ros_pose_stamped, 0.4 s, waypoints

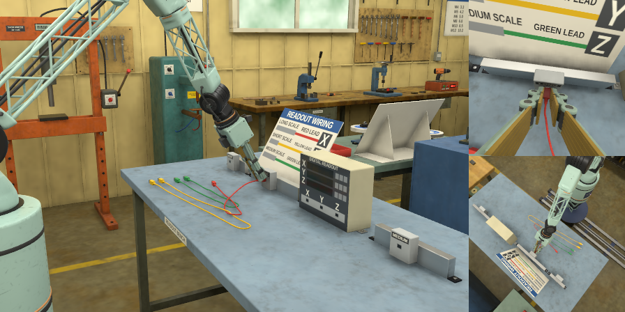R 345 -845 65, 11 -50 -86, -98 -22 0, 15. Base. Camera -1244 -380 537, 95 -22 -24, -23 -97 -1
pose: {position: {x: 0.3446, y: -0.8449, z: 0.0645}, orientation: {x: 0.752, y: -0.604, z: 0.208, w: 0.164}}
gripper: {position: 0.0146}
base: {forward: 0.0000, left: 0.0000, turn_left: 0.000}

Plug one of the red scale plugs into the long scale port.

pose: {position: {x: 0.3460, y: -0.8506, z: 0.0638}, orientation: {x: 0.751, y: -0.603, z: 0.209, w: 0.168}}
gripper: {position: 0.0000}
base: {forward: 0.0000, left: -0.0001, turn_left: 0.000}
